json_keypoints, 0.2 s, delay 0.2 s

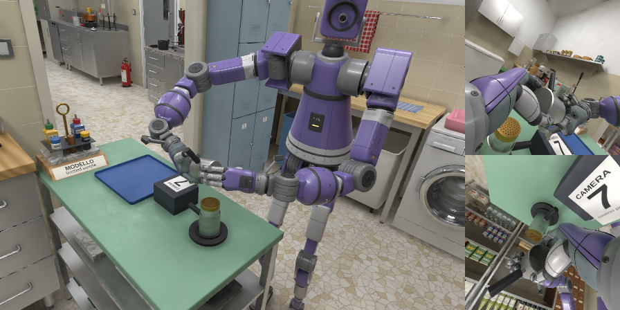R 469 -221 1015, 18 95 27, -2 28 -96, 63, tips 16 6 124, 24 84 125, 6 84 125, -10 43 55. L 477 -166 1031, -13 -96 -24, -91 21 -36, 58, tips 15 -11 125, 22 -84 125, 4 -84 125, -12 -78 122. Base. Camera 1134 267 1486, -78 -44 -45, -52 85 8
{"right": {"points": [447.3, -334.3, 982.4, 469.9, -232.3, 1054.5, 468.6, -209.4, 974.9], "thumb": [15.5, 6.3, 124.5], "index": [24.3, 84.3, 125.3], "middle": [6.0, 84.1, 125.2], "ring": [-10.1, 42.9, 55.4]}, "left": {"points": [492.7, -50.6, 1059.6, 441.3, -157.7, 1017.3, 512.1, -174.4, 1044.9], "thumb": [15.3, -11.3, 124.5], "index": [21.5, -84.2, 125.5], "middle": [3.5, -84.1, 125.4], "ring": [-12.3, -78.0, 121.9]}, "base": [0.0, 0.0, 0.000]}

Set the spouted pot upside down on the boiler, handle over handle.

{"right": {"points": [446.4, -336.1, 981.5, 469.1, -236.9, 1062.8, 467.5, -208.6, 964.9], "thumb": [15.4, -2.2, 124.5], "index": [24.3, 95.1, 125.3], "middle": [6.0, 94.8, 125.3], "ring": [-10.1, 40.6, 62.8]}, "left": {"points": [492.6, -50.7, 1059.7, 448.0, -159.5, 1020.0, 505.4, -172.9, 1042.5], "thumb": [18.0, -47.2, 116.2], "index": [20.5, -60.6, 122.2], "middle": [4.3, -70.6, 122.5], "ring": [-12.4, -77.7, 121.9]}, "base": [-0.1, -0.2, 0.000]}
